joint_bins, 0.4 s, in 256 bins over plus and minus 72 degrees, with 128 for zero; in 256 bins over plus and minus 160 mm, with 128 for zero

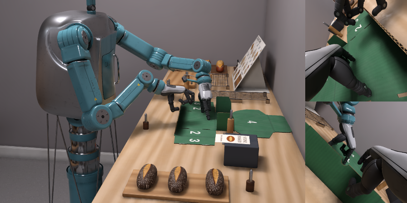R joints 23 15 -51 120 -20 -71 45, 469 -25 65, 42 10 -90, 88 19 43, 29, tips 15 17 107, 16 78 107, 6 43 74. L joints 59 21 -57 72 72 -61 -40, 554 64 15, 6 2 -100, -27 96 0, 64, tips 14 7 124, 12 -98 126, 6 -45 64. Torso joints 316. Base. Camera 589 -1724 593, -15 95 -28, 99 15 0

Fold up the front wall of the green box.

130 123 130 117 123 130 132 79 128 128 128 128 128 128 128 128 128 128 128 128 128 128 128 128 129 128 127 128 128 129 128 128 128 127 128 128 128 128
